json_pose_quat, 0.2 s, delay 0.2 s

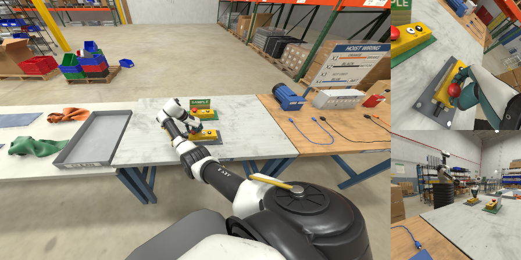R 556 -316 73, 0 0 -100, -37 -93 0, 32, tips 12 22 124, 24 68 126, 7 70 125, -10 42 57, -22 41 51. Base. Head -30 45. Camera 66 -44 648, 61 -35 -71, -50 -87 0
{"arm": {"position": [0.556, -0.316, 0.073], "rotation": [0.001, 0.982, -0.187, 0.001], "gripper": 0.032, "thumb": [0.012, 0.022, 0.124], "index": [0.024, 0.068, 0.126], "middle": [0.007, 0.070, 0.125], "ring": [-0.010, 0.042, 0.057], "little": [-0.022, 0.041, 0.051]}, "base": [0.000, 0.000, 0.000], "head": [-0.524, 0.786]}

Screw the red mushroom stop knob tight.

{"arm": {"position": [0.555, -0.316, 0.072], "rotation": [0.000, 0.978, -0.209, 0.000], "gripper": 0.017, "thumb": [0.017, 0.034, 0.122], "index": [0.023, 0.063, 0.124], "middle": [0.006, 0.065, 0.124], "ring": [-0.010, 0.043, 0.056], "little": [-0.022, 0.042, 0.051]}, "head": [-0.521, 0.786]}
